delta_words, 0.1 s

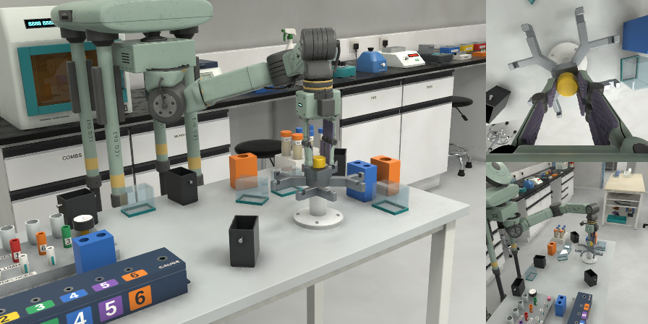R 154 348 1168, 0 100 0, 93 0 36, 32. Base. Camera 1302, -1 29 96, 100 4 0

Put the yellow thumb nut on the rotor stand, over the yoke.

R down 1 open 15
